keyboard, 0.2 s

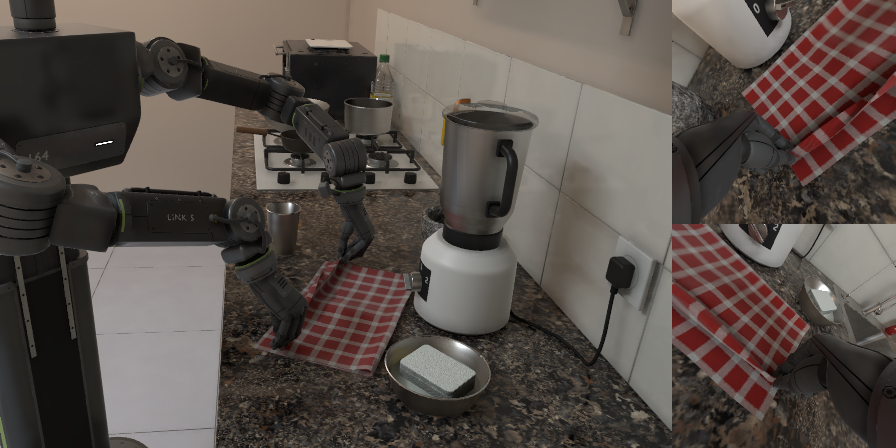R -60 543 802, -13 99 5, 94 14 -31, 0, tips 12 37 105, 19 44 106, 3 40 106, -11 38 102, -23 40 91. L 40 541 1095, -41 90 10, -86 -42 29, 0, tips 12 -37 105, 19 -45 106, 4 -42 105, -11 -39 102, -24 -40 91. Camera 569, 2 40 92, 100 -5 0

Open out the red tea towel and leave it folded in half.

-
